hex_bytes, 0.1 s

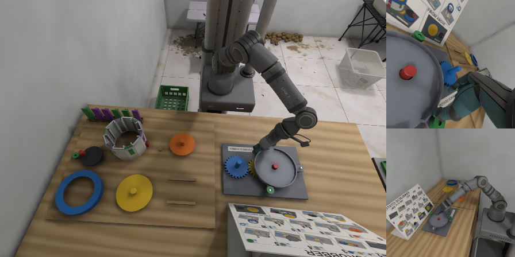R 276 716 346, -9 98 16, -90 -1 -43, 29, tips 19 9 105, 13 64 106, 5 36 62. Base. Camera 1621, 0 85 53, 100 0 0

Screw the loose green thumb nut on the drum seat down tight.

7E37D5804800800800BDB7F78137FF800800800800800800800800800
